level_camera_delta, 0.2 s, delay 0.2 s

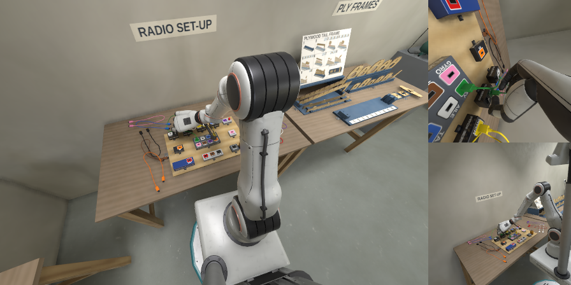R -185 651 589, -25 74 62, -94 -5 -33, 11, tips 31 41 157, 25 87 157, 9 62 106, -14 57 94, -30 56 84. Base. Camera 714, 0 81 58, 100 0 0

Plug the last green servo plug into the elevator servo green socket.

R501494500502498494494t494506498i500499500m500500499r500500500l500500500 B500500500
